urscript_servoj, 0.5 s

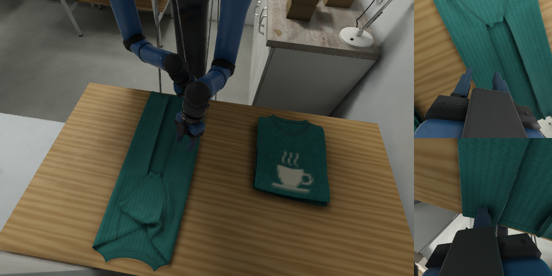R joints -52 -6 117 15 -101 36, 248 93 25, -10 29 -95, 32 -89 -31, 0. L joints -9 8 114 7 -105 -21, 509 121 92, 26 -16 -95, -55 -84 0, 48. Torso joints 637. Base. Camera 875 251 787, -50 -7 -86, -19 98 3
servoj([-0.9077, -0.1013, 2.0433, 0.2670, -1.7627, 0.6348]) # right
rq_move(255) # right
servoj([-0.1560, 0.1377, 1.9930, 0.1258, -1.8407, -0.3702]) # left
rq_move(124) # left
set_torso([0.637])
set_base([0.000, 0.000, 0.0000])

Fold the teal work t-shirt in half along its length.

servoj([-0.8224, -0.1843, 2.1336, 0.2328, -1.8463, 0.4477]) # right
rq_move(214) # right
servoj([-0.0316, 0.0184, 2.0981, 0.1587, -1.8618, -0.6153]) # left
rq_move(132) # left
set_base([0.000, 0.000, 0.0001])
